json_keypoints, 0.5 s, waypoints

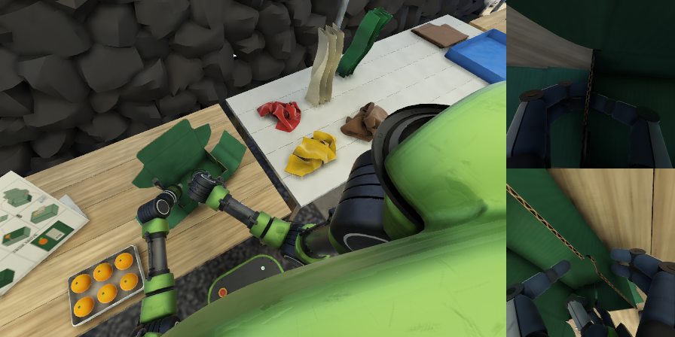R 502 -10 853, 13 14 -98, -96 25 -10, 54, tips 0 -36 133, 12 34 134, -12 36 134. L 568 115 836, 54 18 -83, 31 -95 0, 0, tips 0 4 125, 12 -9 129, -12 -9 130. Base. Head -29 60. Camera 89 -32 1669, 44 -24 -87, -48 -88 0
{"right": {"points": [486.3, -26.1, 970.7, 537.9, -18.9, 856.5, 467.0, -0.7, 849.3], "thumb": [0.0, -35.6, 132.8], "index": [11.5, 34.3, 133.7], "middle": [-11.5, 35.7, 134.2]}, "left": {"points": [504.0, 94.0, 935.2, 571.5, 105.6, 836.2, 565.3, 124.6, 836.2], "thumb": [0.0, 4.1, 124.5], "index": [11.5, -9.2, 129.5], "middle": [-11.5, -9.3, 130.4]}, "base": [0.0, 0.0, 0.000], "head": [-0.500, 1.052]}

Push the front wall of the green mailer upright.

{"right": {"points": [487.6, -25.6, 970.7, 537.7, -18.8, 856.1, 468.1, -0.8, 849.5], "thumb": [0.0, -35.3, 132.9], "index": [11.5, 34.0, 133.5], "middle": [-11.5, 32.6, 133.2]}, "left": {"points": [483.2, 85.8, 910.4, 571.6, 101.5, 830.1, 566.1, 120.7, 830.4], "thumb": [0.0, -9.9, 115.5], "index": [11.5, 7.2, 120.1], "middle": [-11.5, 7.4, 120.4]}, "base": [0.1, -0.1, -0.001]}
